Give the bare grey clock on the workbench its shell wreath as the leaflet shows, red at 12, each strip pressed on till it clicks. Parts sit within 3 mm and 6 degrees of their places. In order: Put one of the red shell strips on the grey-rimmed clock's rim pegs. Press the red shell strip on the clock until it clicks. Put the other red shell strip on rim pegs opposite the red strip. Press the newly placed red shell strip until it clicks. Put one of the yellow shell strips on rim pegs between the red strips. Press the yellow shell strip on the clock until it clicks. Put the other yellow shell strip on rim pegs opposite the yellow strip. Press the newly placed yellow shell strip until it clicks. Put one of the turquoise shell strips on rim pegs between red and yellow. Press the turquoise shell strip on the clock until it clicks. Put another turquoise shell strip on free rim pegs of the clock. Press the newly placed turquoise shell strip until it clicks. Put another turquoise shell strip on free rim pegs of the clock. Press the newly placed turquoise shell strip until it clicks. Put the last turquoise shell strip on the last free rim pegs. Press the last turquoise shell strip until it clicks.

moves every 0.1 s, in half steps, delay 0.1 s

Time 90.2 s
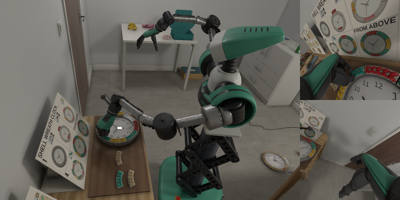C538 R508633553500600500400500509096t515488623i521606624m504606625r487607622l472604602e608599588 L453719445500600500561500580000t515465624i516444625m506456574r490460565l479461560e531658407

L500510500t500497499i500503499m500500499r499500500l500500499
L500510500t500497499i500503499m500500497r500499498l500500498
L502514500t500500501i500497501m499500500r500500501l500500501
L502518502t500501501i499496501m500500501r500500501l500500501
L502522502i499494501
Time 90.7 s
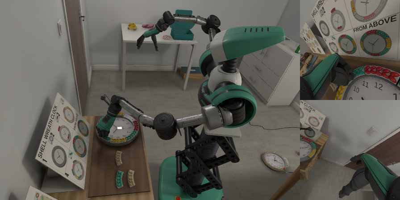C538 R508633553500600500400500509096t515488623i521606624m504606625r487607622l472604602e608599588 L453720444499600500560500580000t515461624i517447625m506456573r490460565l479461559e531658407

L502526502t500503501i499494501
L500530500t500504501
L500534500i499494502
L496504500500500500500t500502501i499496501
L498504500500500498500t500498500i500501500m500500498r500500498l501500498
